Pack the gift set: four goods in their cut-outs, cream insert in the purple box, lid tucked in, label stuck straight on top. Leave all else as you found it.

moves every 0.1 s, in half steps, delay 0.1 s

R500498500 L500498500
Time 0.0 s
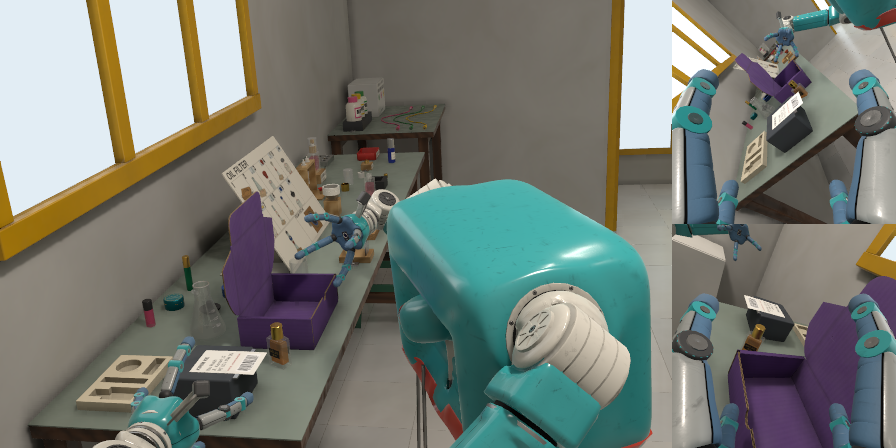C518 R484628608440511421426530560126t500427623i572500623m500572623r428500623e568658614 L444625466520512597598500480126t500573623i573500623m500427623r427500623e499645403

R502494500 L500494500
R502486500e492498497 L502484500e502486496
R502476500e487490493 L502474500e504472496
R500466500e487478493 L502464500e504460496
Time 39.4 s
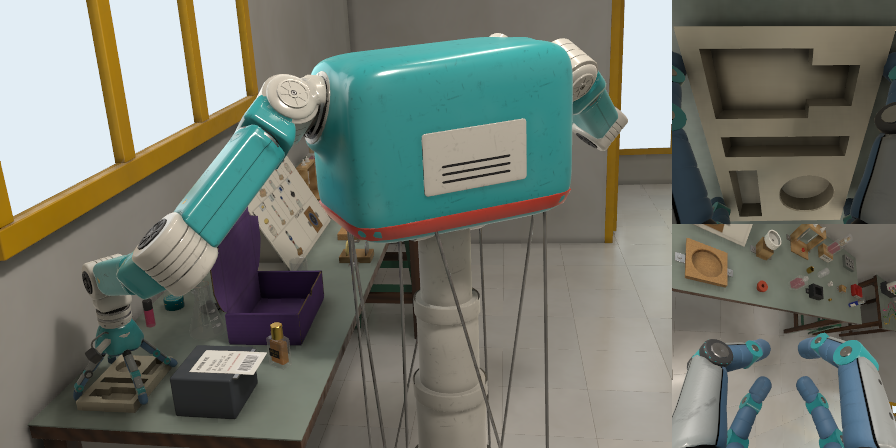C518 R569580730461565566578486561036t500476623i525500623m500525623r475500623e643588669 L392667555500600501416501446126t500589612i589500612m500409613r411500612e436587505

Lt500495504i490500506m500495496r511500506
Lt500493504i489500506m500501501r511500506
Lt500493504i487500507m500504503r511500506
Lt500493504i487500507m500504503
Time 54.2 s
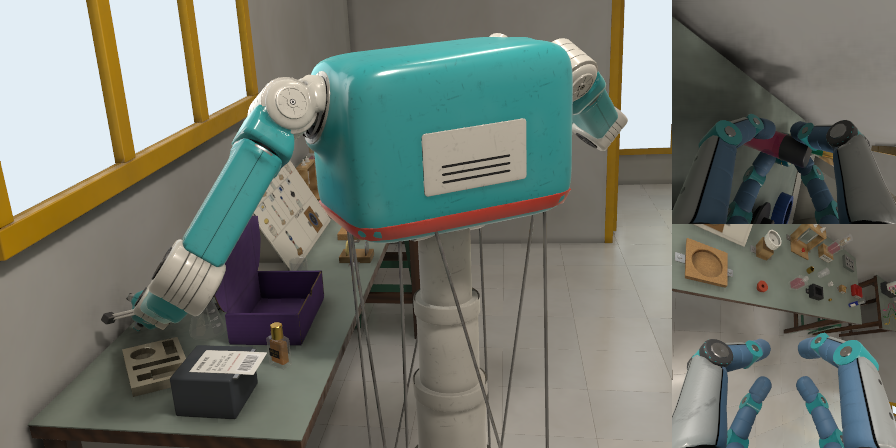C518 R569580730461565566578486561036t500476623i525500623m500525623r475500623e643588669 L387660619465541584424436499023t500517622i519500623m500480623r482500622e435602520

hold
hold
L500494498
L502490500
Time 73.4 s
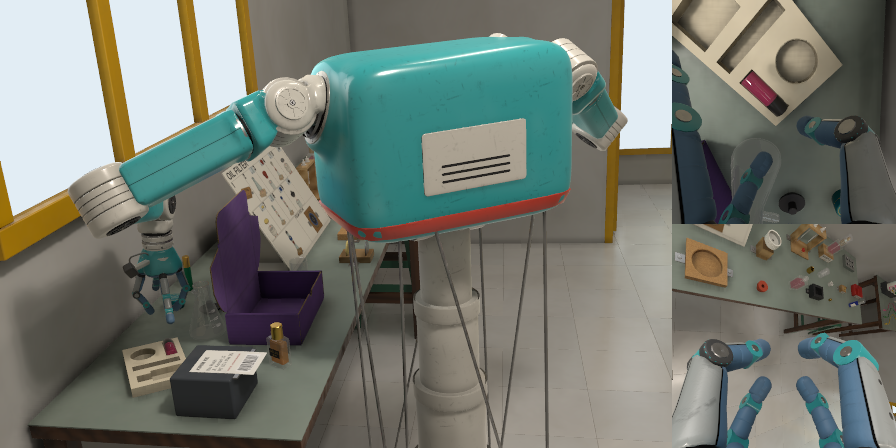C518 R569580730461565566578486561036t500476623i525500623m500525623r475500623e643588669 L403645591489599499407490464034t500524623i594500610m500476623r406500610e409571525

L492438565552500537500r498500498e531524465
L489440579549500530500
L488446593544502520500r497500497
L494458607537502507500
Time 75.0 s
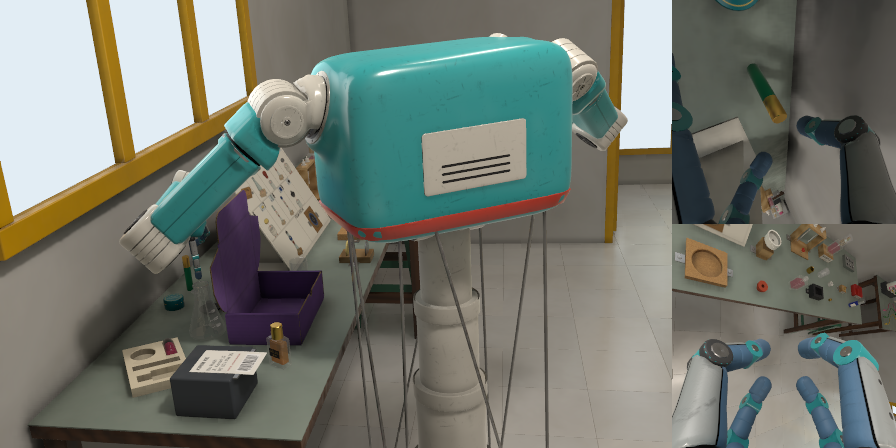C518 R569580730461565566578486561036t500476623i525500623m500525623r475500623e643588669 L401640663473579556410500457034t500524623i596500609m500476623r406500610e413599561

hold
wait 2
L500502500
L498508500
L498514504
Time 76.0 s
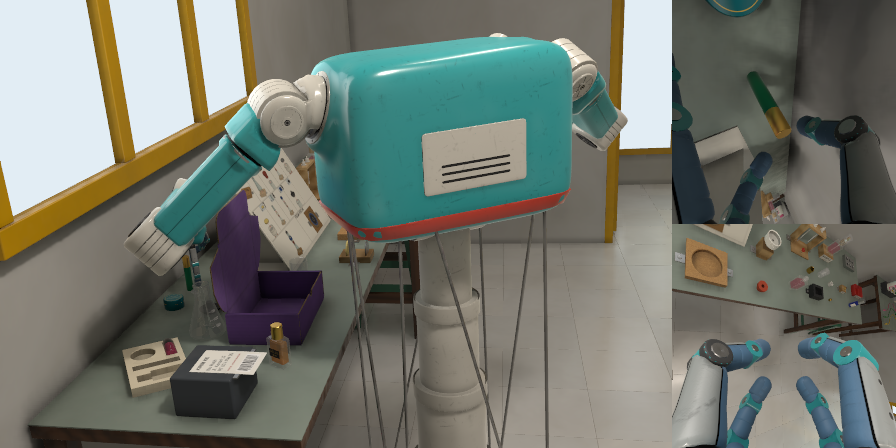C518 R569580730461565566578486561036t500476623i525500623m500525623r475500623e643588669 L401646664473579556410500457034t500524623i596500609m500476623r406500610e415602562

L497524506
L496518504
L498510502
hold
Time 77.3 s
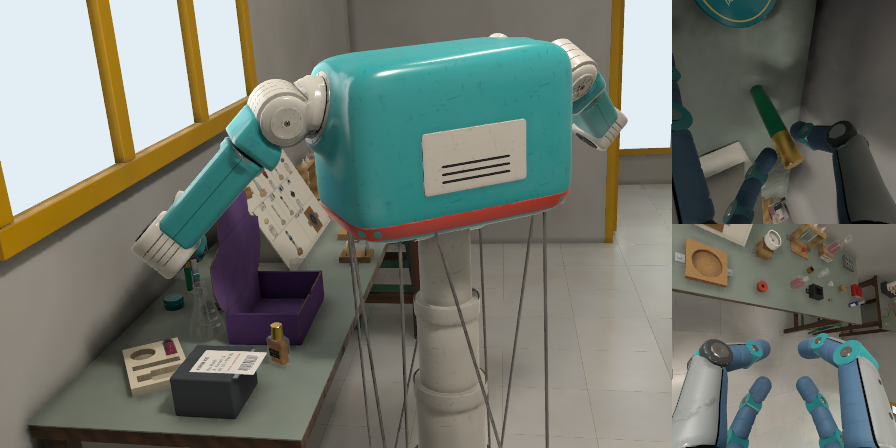C518 R569580730461565566578486561036t500476623i525500623m500525623r475500623e643588669 L400652666474579556410500457020t500516623i596500609m500483623r406500611e417604564

Lt500496500m500505500
Lt500496500m500505500
Lt500499499m500503498
Lt500495497i498500502m500509495r499500499
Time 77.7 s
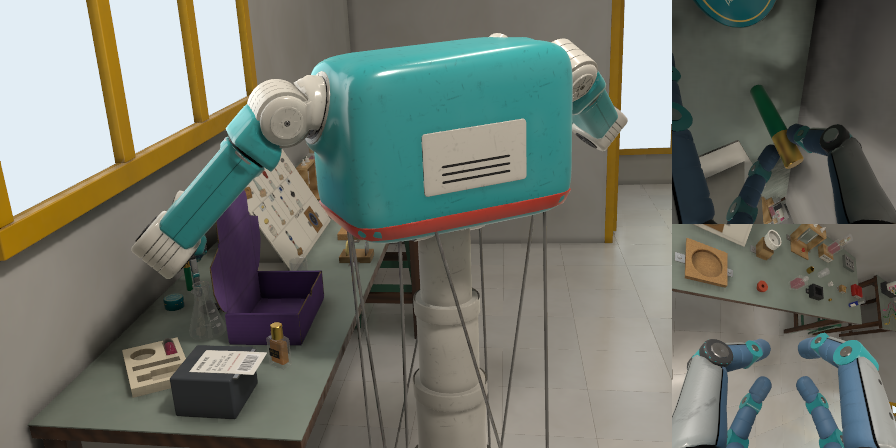C518 R569580730461565566578486561036t500476623i525500623m500525623r475500623e643588669 L400652666474579556410500457013t500513623i596500609m500486624r406500611e417604564

Lt500491494i495500504m500515491r502500501
Lt500489494m500515491r504500504
Li495500504r505500504
Li495500504r504500503
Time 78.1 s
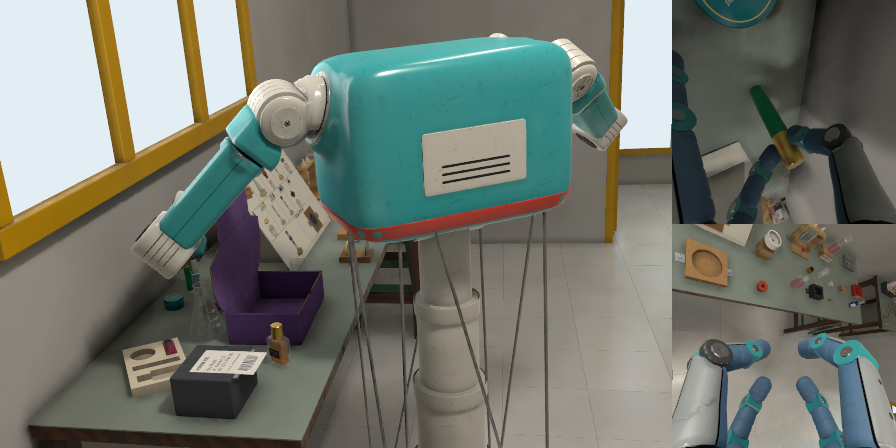C518 R569580730461565566578486561036t500476623i525500623m500525623r475500623e643588669 L400652666474579556410500457011t500512622i591500612m500488622r410500614e417604564

Li495500504
Li494500504r503500502
Li494500504
L500496500
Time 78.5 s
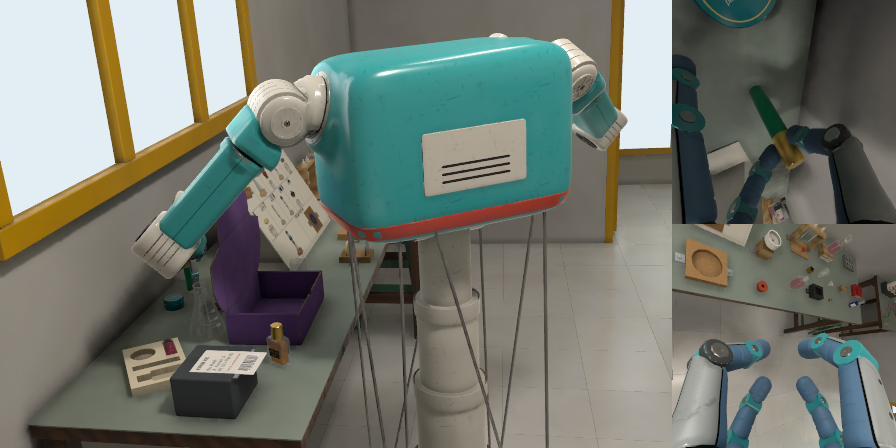C518 R569580730461565566578486561036t500476623i525500623m500525623r475500623e643588669 L400652666474579556410500457011t500512622i586500617m500488622r414500617e417604564

L500490500i495500503m500514493r501500501
L500482498
L504468496500498500500
L509454491502496498500
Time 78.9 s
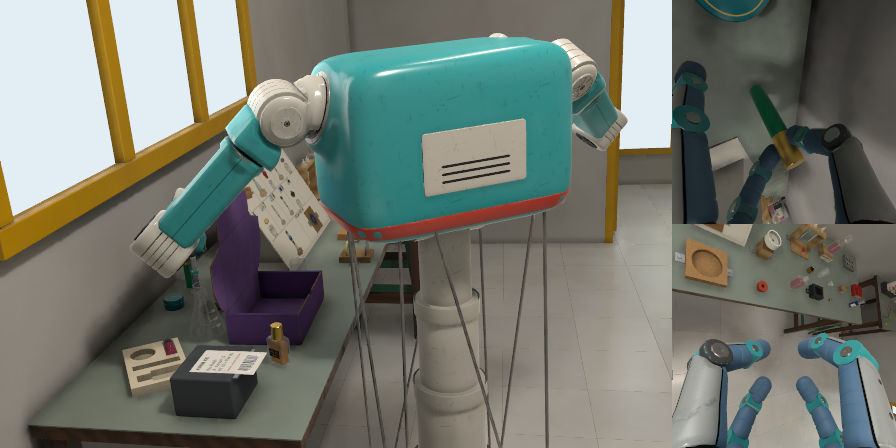C518 R569580730461565566578486561036t500476623i525500623m500525623r475500623e643588669 L400650666474579556410500457011t500512622i581500620m500488622r415500618e417603564

L520440478503490492500
L531434463503484486500
L537432442504476480500
L537434422506468475500e511504443
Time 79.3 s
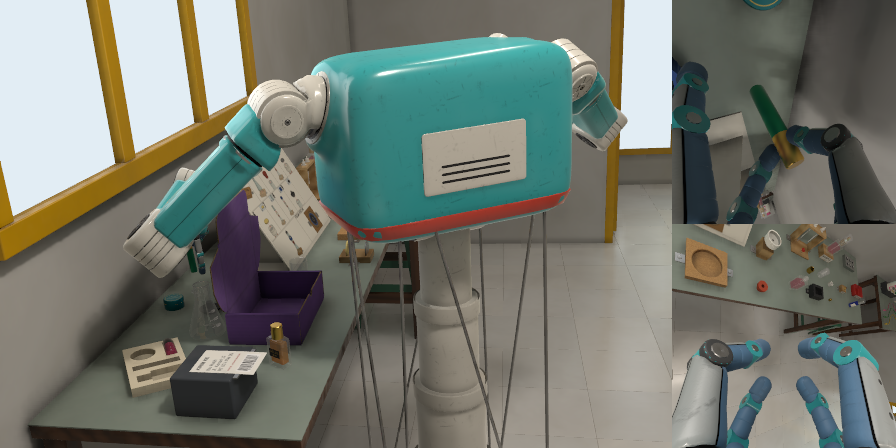C518 R569580730461565566578486561036t500476623i525500623m500525623r475500623e643588669 L405637660474580555415508448011t500512622i580500620m500488623r416500619e415601560

L523444403506464475500e517504426
L506456391504462478500e520496416
L487470385500460480500e522490410
L475482382498458480500
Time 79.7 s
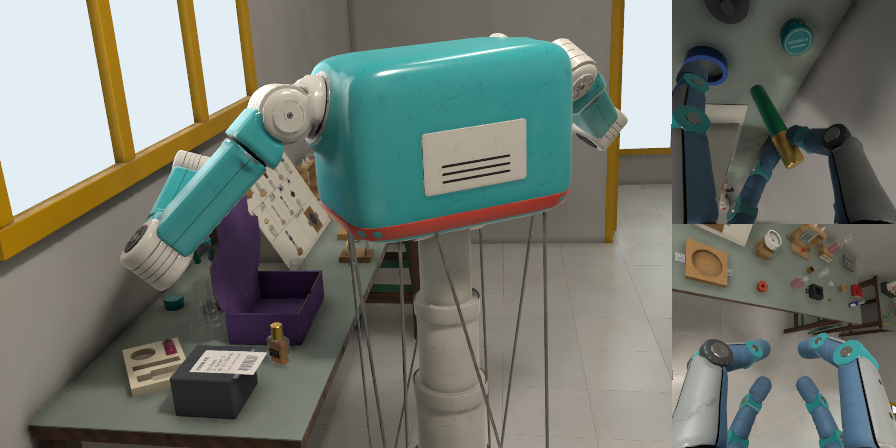C518 R569580730461565566578486561036t500476623i525500623m500525623r475500623e643588669 L408626639474582550435523428011t500512622i580500620m500488623r416500619e418601545

L469492380496456482500
L469500380495456484500
L471506380491456487500
L475510380489456485500e550490431
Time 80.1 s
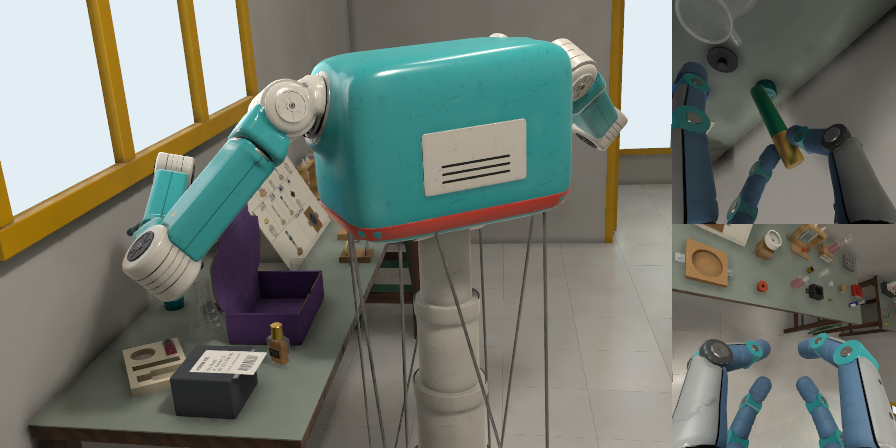C518 R569580730461565566578486561036t500476623i525500623m500525623r475500623e643588669 L402626612470587538465527410011t500512622i580500620m500488623r416500619e425598525

L483516379486454481500
L489524382484454477500
L498536388480454474500
L505546395477456470500
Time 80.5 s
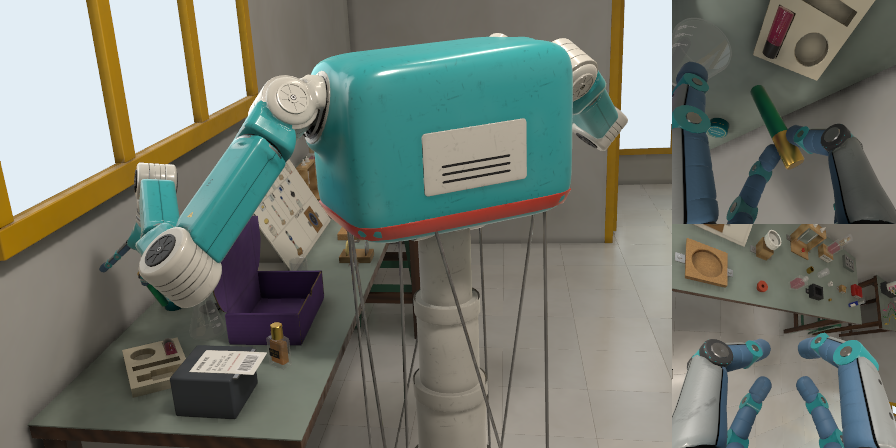C518 R569580730461564566578486561036t500476623i525500623m500525623r475500623e643588669 L398630586473595518502519402011t500512622i580500620m500488623r416500619e435595511

L508550413479462470500
L510550433484468473500
L510540457488478481500
L508528475493488489500
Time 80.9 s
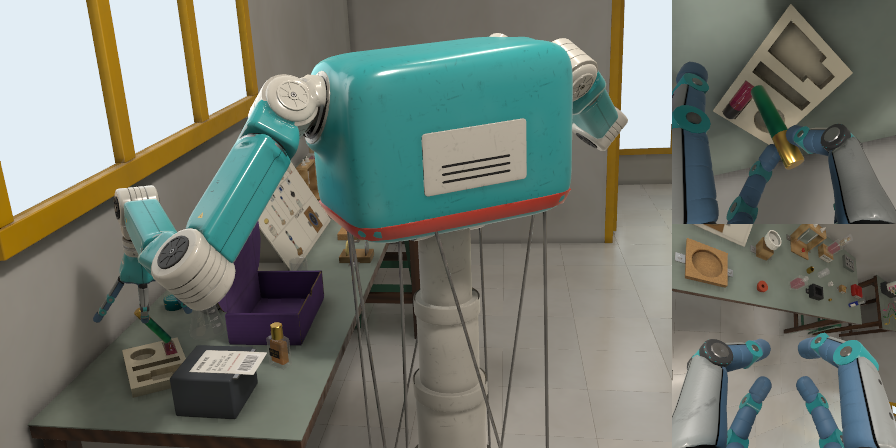C518 R569580730461565566578486561036t500476623i525500623m500525623r475500623e643588669 L401641568492600499531502405011t500512622i580500620m500488623r416500619e441594507

hold
L502502498
L500498500500500500500
L500498500
hold
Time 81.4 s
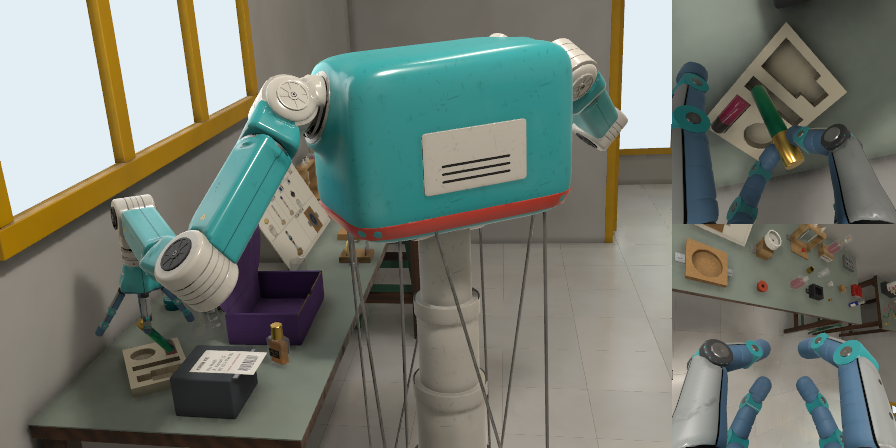C518 R569580730461565566578486561036t500476623i525500623m500525623r475500623e643588669 L402644566495600497534499406011t500512622i580500620m500488623r416500619e442595507

L500502502
L502508504502498502500
L502516504
L502520504
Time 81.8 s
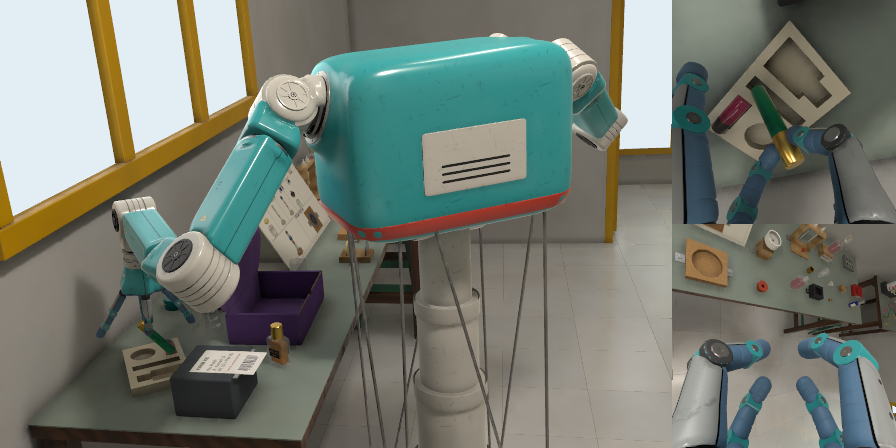C518 R569580730461565566578486561036t500476623i525500623m500525623r475500623e643588669 L402646566495600498535500406011t500512622i580500620m500488623r416500619e443596507

L500520504
L500520502
L498516498502498500500
L494514497
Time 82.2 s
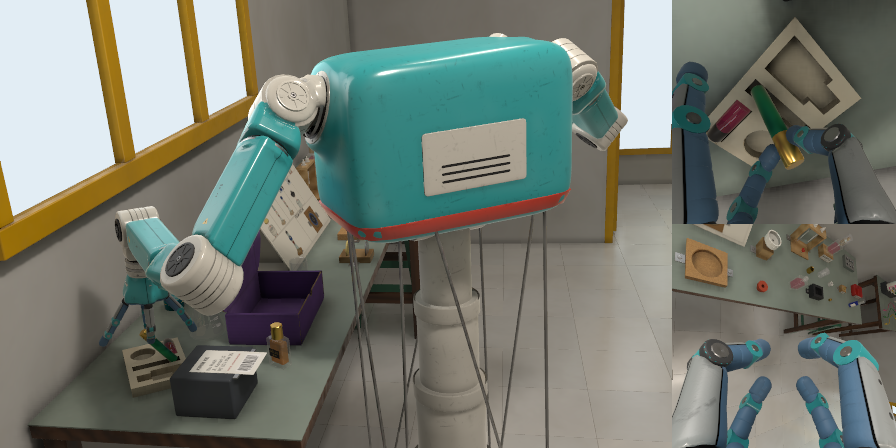C518 R569580730461565566578486561036t500476623i525500623m500525623r475500623e643588669 L402650567494600498535500406011t500512622i580500620m500488623r416500619e444597508

L488512495500500498500
L485512493
L483512493502500498500e501506506
L483512493502500498500
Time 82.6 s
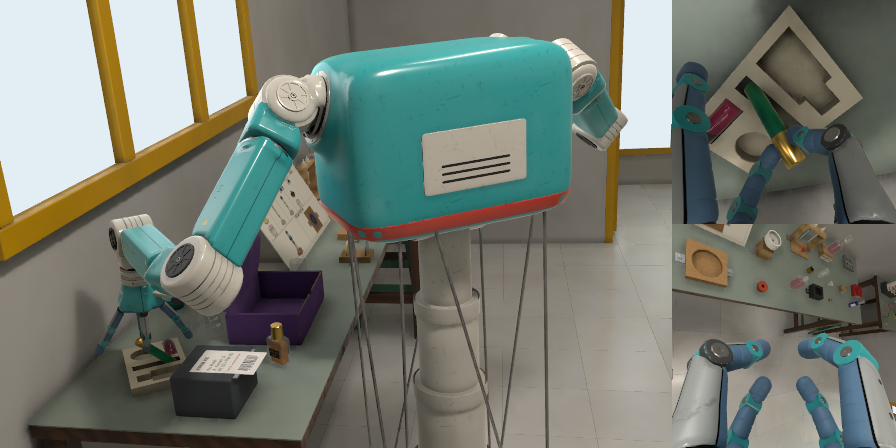C518 R569580730461565566578486561036t500476623i525500623m500525623r475500623e643588669 L399654566496600498535500406011t500512622i580500620m500488623r416500619e443598508

L483514493502500498500
L483514493502500498500
L486516495502500498500
L488516495500500498500
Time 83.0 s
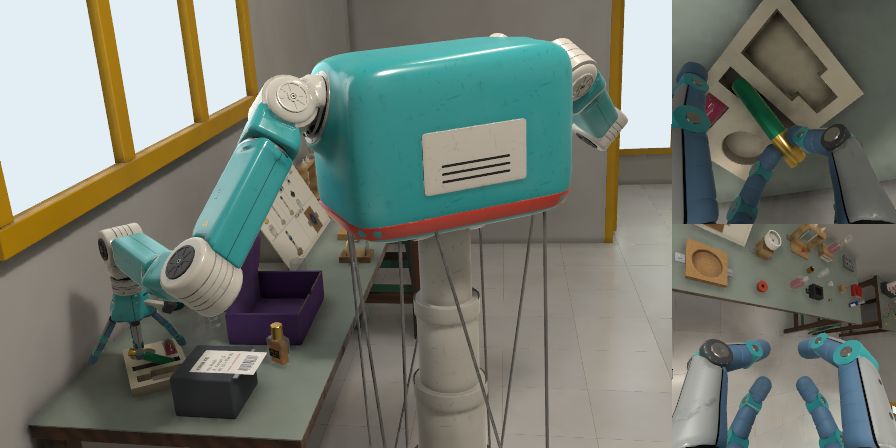C518 R569580730461565566578486561036t500476623i525500623m500525623r475500623e643588669 L396657565498600500535501406011t500512622i580500620m500488623r416500619e443599510

L491516495502500496500
L494514497503500494500
L498510500503500490500
L504506502505500486500
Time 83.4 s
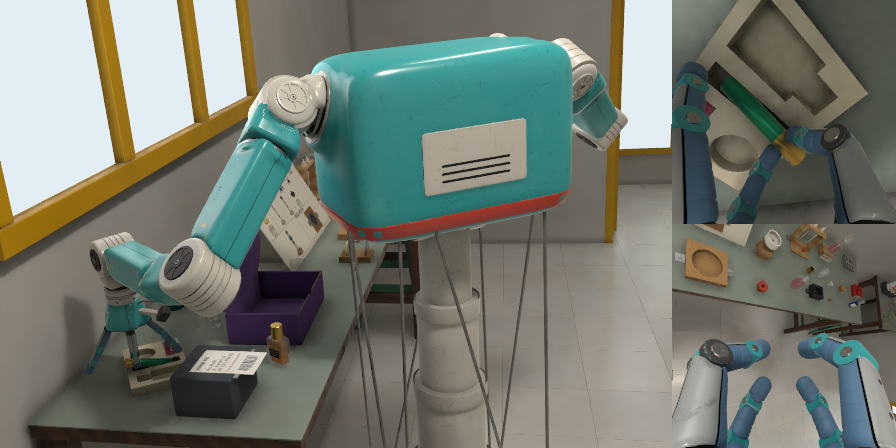C518 R569580730461565566578486561036t500476623i525500623m500525623r475500623e643588669 L394660564501600501536501407011t500512622i580500620m500488623r416500619e442600511

L506502501505500488500
L504500502505500489500
L502498500
hold
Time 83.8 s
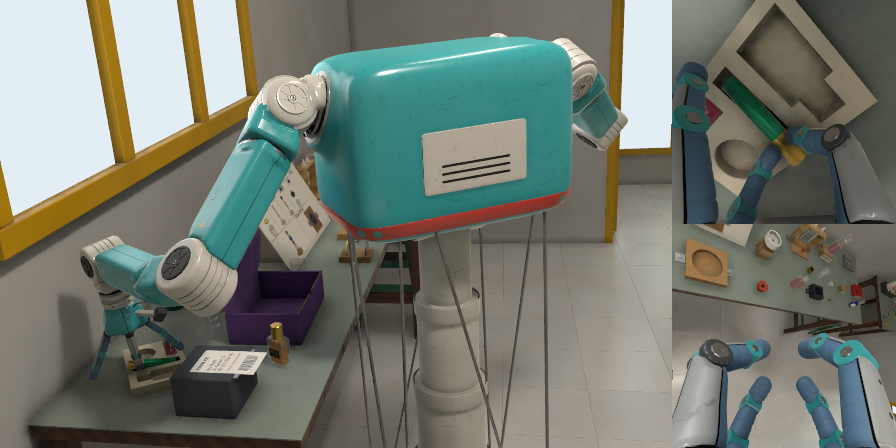C518 R569580730461565566578486561036t500476623i525500623m500525623r475500623e643588669 L395662565511599505536500407011t500512622i580500620m500488623r416500619e441600512

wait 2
L502498500
L504498502500500498500
L506498501
L506498503502498498500
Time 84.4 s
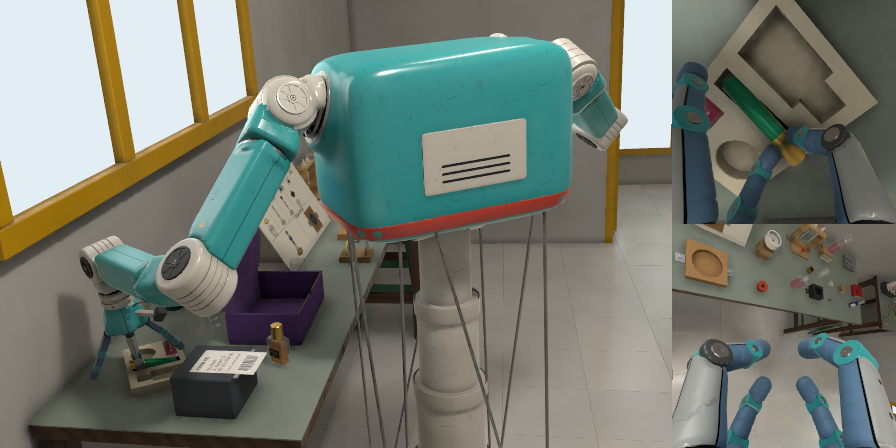C518 R569580730461565566578486561036t500476623i525500623m500525623r475500623e643588669 L396661565512599505536500407011t500512622i580500620m500488623r416500619e441600512

L508498503502496498500
L508500501502498498500
L506500501
L504500502t500493496i499500500m500511494
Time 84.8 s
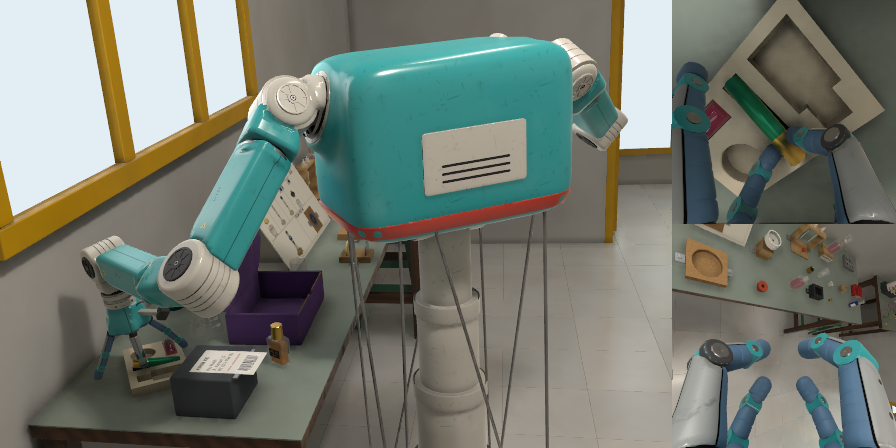C518 R569580730461565566578486561036t500476623i525500623m500525623r475500623e643588669 L397662565513599506537501407011t500512622i580500620m500488623r416500619e441600512

Lt500498499m500504498
Lt500501500i501500500m500499500
Lt500502500i501500500m500498500
Lt500503500m500497500
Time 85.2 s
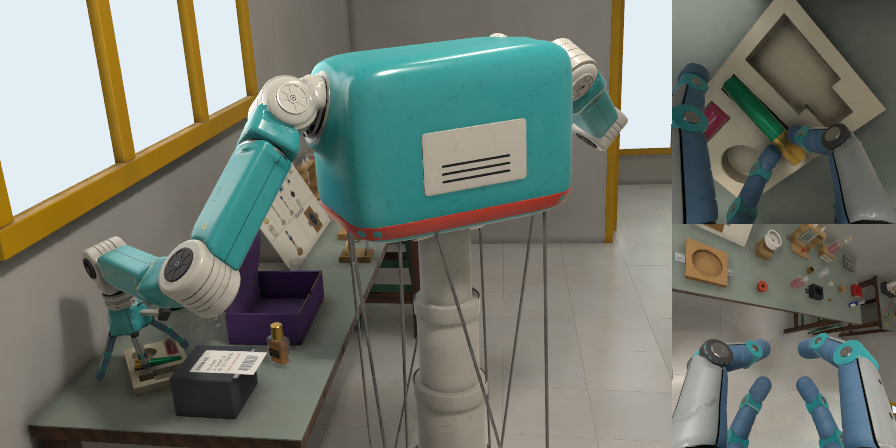C518 R569580730461565566578486561036t500476623i525500623m500525623r475500623e643588669 L398662566513599506537501407013t500513622i580500620m500487623r416500619e442601512

Lt500503500m500497500
Li506500496m500496500r495500497
Lt500502500i508500495
Lt500502500i508500494r491500493
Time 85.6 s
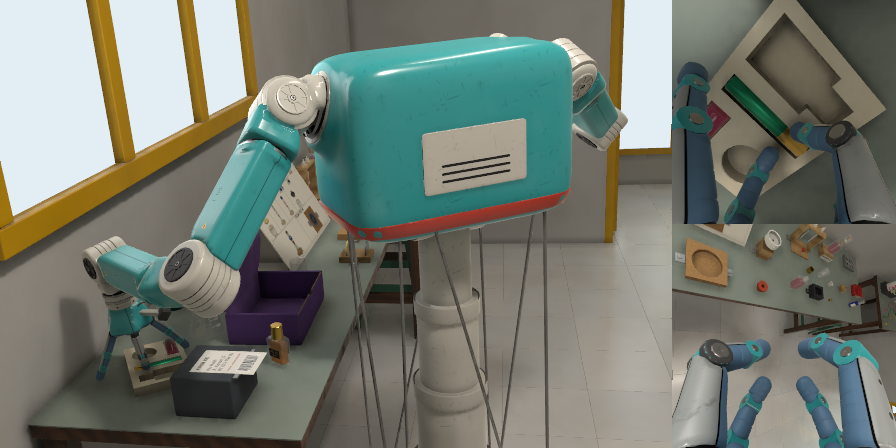C518 R569580730461565566578486561036t500476623i525500623m500525623r475500623e643588669 L398662566513599506537501407019t500516622i581500620m500484623r416500618e442601512

Li508500494r492500493
Lt500501501i507500494
Li508500494r495500496
hold
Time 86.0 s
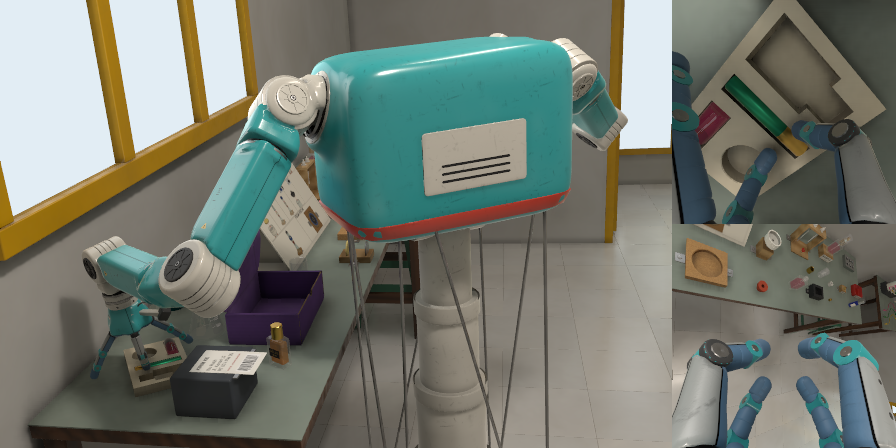C518 R569580730461565566578486561036t500476623i525500623m500525623r475500623e643588669 L398662566513599506537501407023t500518623i591500613m500482623r408500611e442601512

hold
L500492500
L500482498t500501500
L502464496
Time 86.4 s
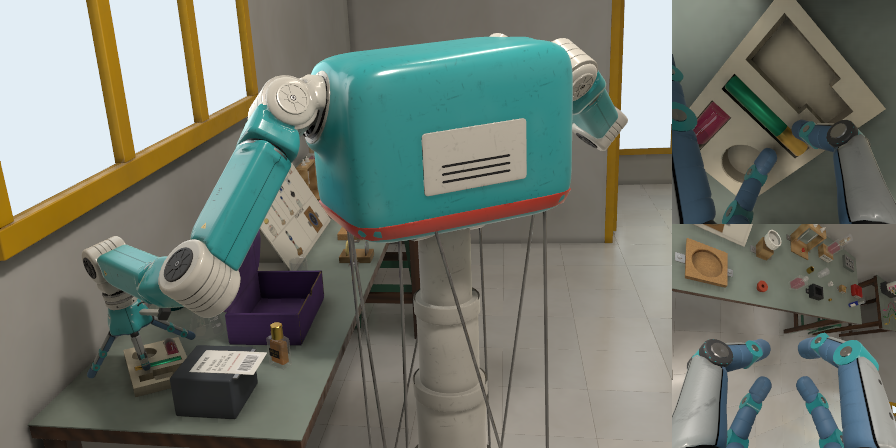C518 R569580730461565566578486561036t500476623i525500623m500525623r475500623e643588669 L398661566513599506537501407023t500518623i596500609m500482623r404500609e441600512

L503450492
L504434478
L505418465
L507404463502500500500e507464465
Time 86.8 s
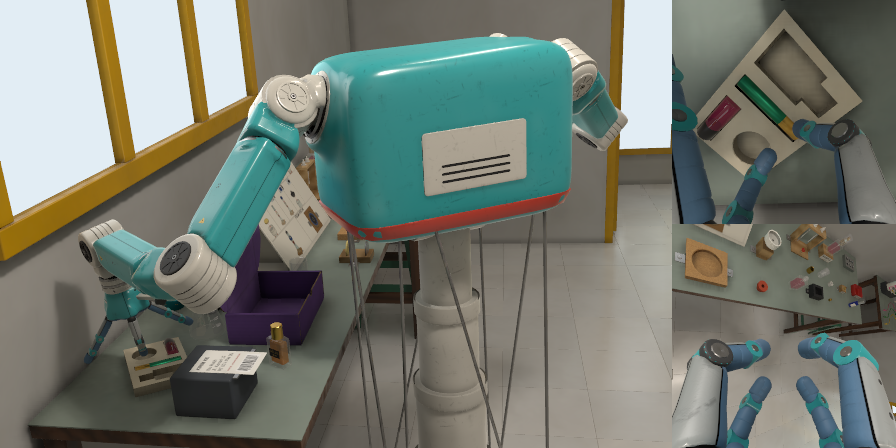C518 R569580730461565566578486561036t500476623i525500623m500525623r475500623e643588669 L398651563513599506537501407024t500519623i596500609m500482623r404500609e441596509

L507396471504500502500e501452462
L506394501508498503500e485444469
L505398538513498507500
L505412572517498509500e463480511
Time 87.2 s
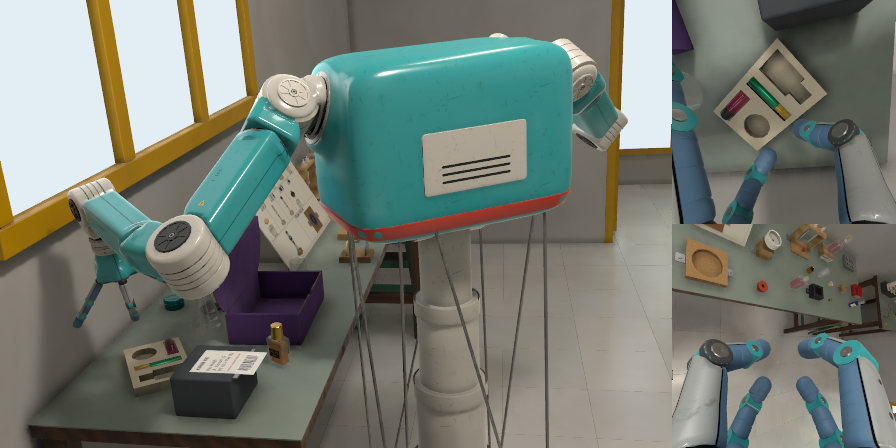C518 R569580730461564566578486561036t500476623i525500623m500525623r475500623e643588669 L399630559512599510538505407024t500519623i596500609m500482623r404500609e440586501

L505426596521498510500e452480520
L508442612523498512500e449492531
L513452619525498514500e450512549
L517460625525498514500
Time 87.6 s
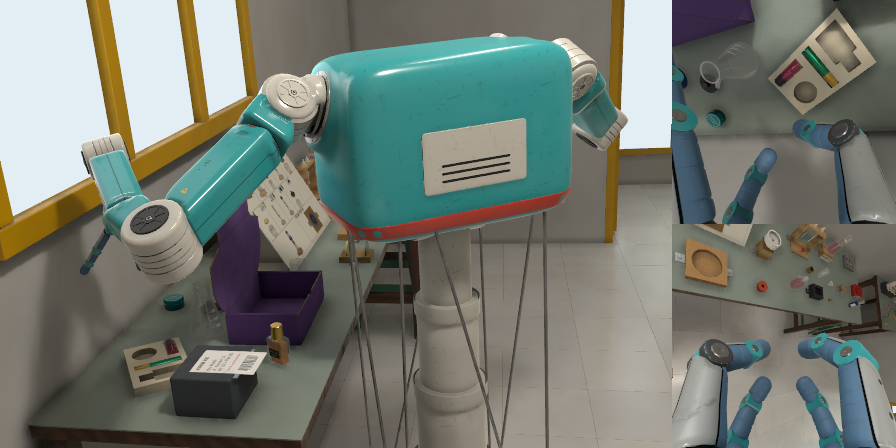C518 R569580730461564566578486561036t500476623i525500623m500525623r475500623e643588669 L400614579503597524538521410024t500519623i596500609m500482623r404500609e431582505

L519468625525498512500
L523474624525498512500
L525476624525498514500
L527480624525498514500
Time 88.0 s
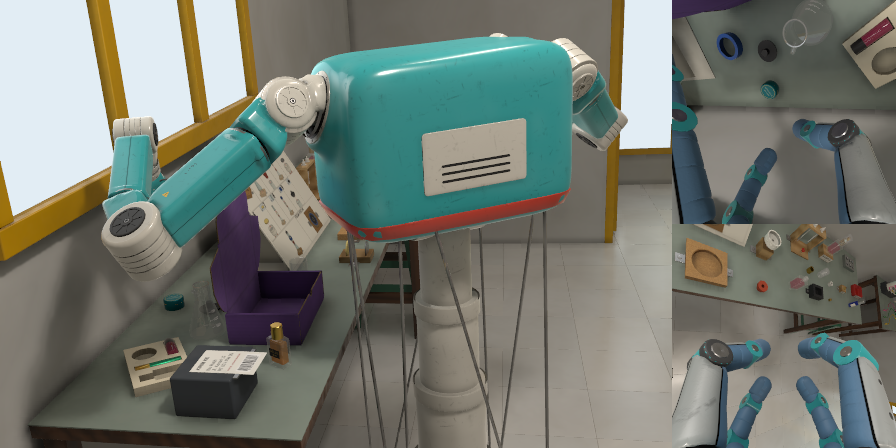C518 R569580730461564566578486561036t500476623i525500623m500525623r475500623e643588669 L403607603494592539537538415024t500519623i596500609m500482623r404500609e420586520

L530484626525498512500e467530595
L531486624525498512500e477534600
L531486616525496514500e489534595
L525486596525498512500
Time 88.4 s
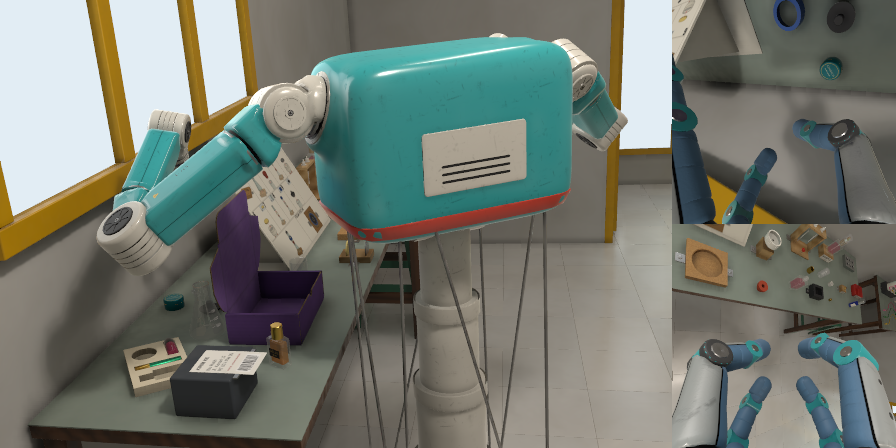C518 R569580730461565566578486561036t500476623i525500623m500525623r475500623e643588669 L410604635484581557533559426024t500519623i596500609m500482623r404500609e412592540

L517488573521498510500
L506488542517498509500
L498490518513500507500
L496494504506500503500
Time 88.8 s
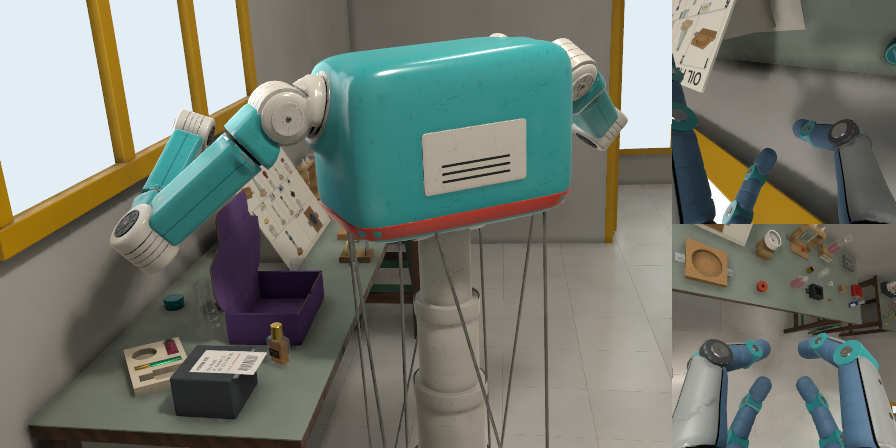C518 R569580730461565566578486561036t500476623i525500623m500525623r475500623e643588669 L413601652476569568529572437024t500519623i596500609m500482623r404500609e412597553

hold
hold
Lm500499501
Lt500507503i497500503m500492503r503500502
Lt500525506i489500508m500475506r510500508
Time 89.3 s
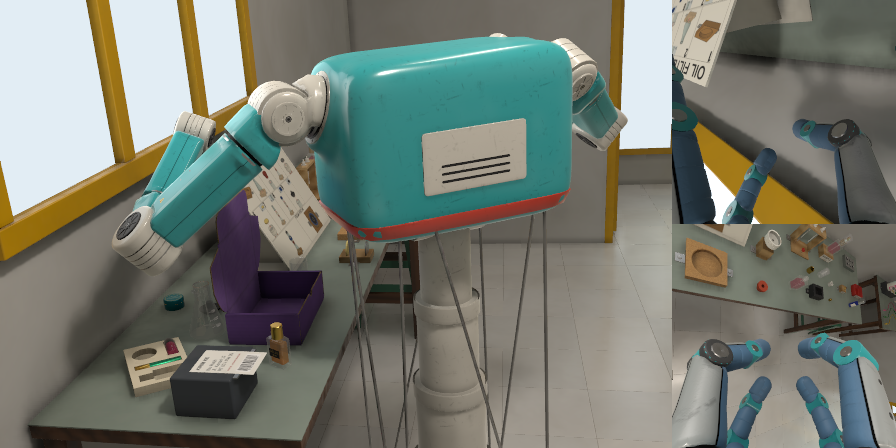C518 R569580730461565566578486561036t500476623i525500623m500525623r475500623e643588669 L413601653475567570528574439025t500519623i596500609m500481623r404500609e413598553

Lt500540503i482500512m500458502r518500511
Lt500541497i480500511m500455497r519500511
Lt500531494i486500507m500467494r514500507
hold
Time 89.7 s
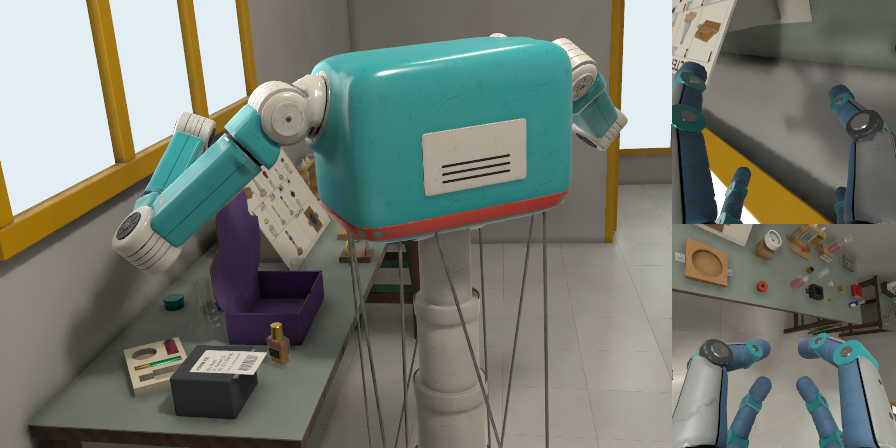C518 R569580730461565566578486561036t500476623i525500623m500525623r475500623e643588669 L413601653475567570528574439110t500562626i578500621m500439627r422500621e413598553

Lm500493498
Lt500502499r502500501
hold
L496504496494500499500
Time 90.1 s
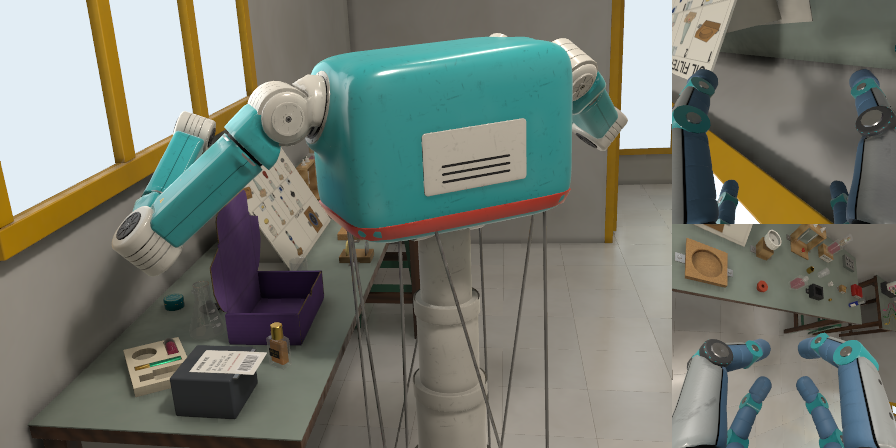C518 R569580730461565566578486561036t500476623i525500623m500525623r475500623e643588669 L413601653475567570528574439126t500573623i573500623m500427623r427500623e413598553

L489512495488498497500t500495500i495500500m500504500r505500500
L481530494475496494500t500487500i487500500m500512500r512500500
L477550494465496491500t500488500i488500500r512500500
L473570494455494488500t500490500i488500500m500510499r511500500
